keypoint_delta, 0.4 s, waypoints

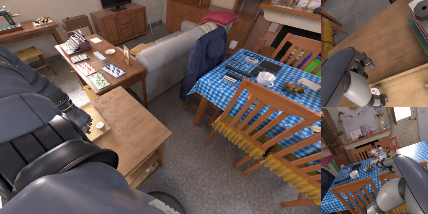R 575 220 -39, -17 48 86, 93 -22 31, 96, tips 15 -12 123, 21 106 124, 4 106 125, -13 107 122, -28 104 102. L -407 611 356, -12 98 16, -79 -20 58, 40, tips 15 -9 124, 15 -84 125, 6 -44 74, -10 -40 66, -21 -39 59. Base. Head 35 51. Camera 748, 0 77 63, 100 0 0

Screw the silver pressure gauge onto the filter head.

R500500500 L515556588521518444541494479t500500500i500500500m500500499r500500500l501499500 B500500500
